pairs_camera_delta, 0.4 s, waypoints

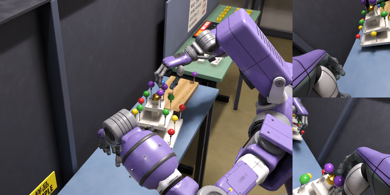R 76 -48 1393, -31 88 37, -92 -17 -37, 33, tips 15 23 125, 24 71 125, 7 71 125, -10 40 66. L -96 178 1109, -1 83 55, 40 51 -76, 42, tips 15 -18 124, 24 -75 126, 6 -75 126, -10 -41 66. Camera 980, 2 -83 -55

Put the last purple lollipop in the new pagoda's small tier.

R: position x=+7 y=-29 z=-11 rotation rx=+0.0 ry=+0.0 rz=-0.1 grip=-2 thumb thumb_x=+0 thumb_y=+1 thumb_z=+0 index index_x=+0 index_y=-1 index_z=+0 middle middle_x=+0 middle_y=-1 middle_z=+0 ring ring_x=+0 ring_y=+0 ring_z=-1 | L: position x=+0 y=+0 z=+0 grip=+1 thumb thumb_x=+0 thumb_y=+0 thumb_z=+0 index index_x=+0 index_y=+0 index_z=+0 middle middle_x=+0 middle_y=+0 middle_z=+0 ring ring_x=+0 ring_y=+0 ring_z=+0
